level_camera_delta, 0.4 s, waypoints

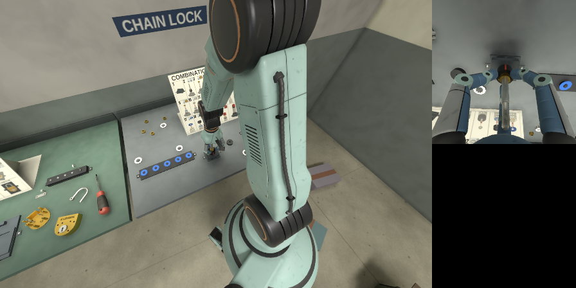R -18 608 406, 1 100 0, -100 1 2, 26, tips 0 -21 146, 18 11 146, -18 11 146. Base. Camera 672, 0 82 58, 100 0 0

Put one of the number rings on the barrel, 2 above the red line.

R500481500500500500520t500489501i508505501m491504501
